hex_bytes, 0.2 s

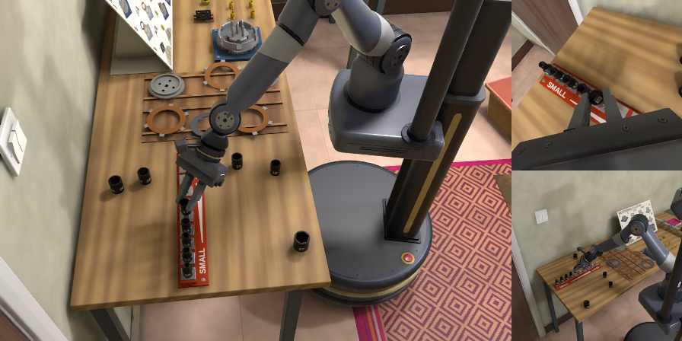R -152 969 668, -42 75 -52, -78 -1 62, 22. Base. Camera 1045, 1 79 62, 100 -1 0

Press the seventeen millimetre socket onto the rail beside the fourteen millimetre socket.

805800806800800800FFF800800800
